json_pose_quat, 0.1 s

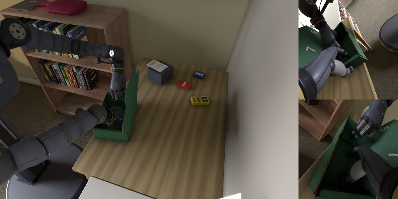R 513 154 797, 13 0 -99, 2 100 1, 70, tips 12 5 124, 22 96 125, 6 86 125, -10 42 61, -21 40 54. L 468 300 831, 10 7 -99, -16 99 5, 29, tips 16 -33 123, 24 -77 126, 6 -76 125, -10 -41 62, -22 -40 57. Base. Camera 802 -321 1505, -19 68 -71, 97 26 -1
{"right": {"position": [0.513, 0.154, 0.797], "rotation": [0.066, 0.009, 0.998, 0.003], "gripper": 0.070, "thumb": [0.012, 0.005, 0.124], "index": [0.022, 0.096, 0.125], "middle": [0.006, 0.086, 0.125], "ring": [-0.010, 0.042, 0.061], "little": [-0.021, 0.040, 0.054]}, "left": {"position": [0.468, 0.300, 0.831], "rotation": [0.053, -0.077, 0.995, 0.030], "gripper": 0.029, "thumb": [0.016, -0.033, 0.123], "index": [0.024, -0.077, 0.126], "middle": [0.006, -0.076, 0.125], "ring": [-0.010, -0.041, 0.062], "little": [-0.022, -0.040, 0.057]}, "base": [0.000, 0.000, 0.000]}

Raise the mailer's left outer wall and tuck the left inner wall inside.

{"right": {"position": [0.513, 0.149, 0.776], "rotation": [0.061, 0.005, 0.998, 0.000], "gripper": 0.055, "thumb": [0.015, 0.010, 0.125], "index": [0.023, 0.089, 0.126], "little": [-0.021, 0.040, 0.055]}, "left": {"position": [0.471, 0.302, 0.828], "rotation": [0.052, -0.077, 0.995, 0.030], "gripper": 0.025, "thumb": [0.015, -0.033, 0.123], "index": [0.023, -0.074, 0.125], "middle": [0.006, -0.073, 0.125], "ring": [-0.010, -0.041, 0.063]}}
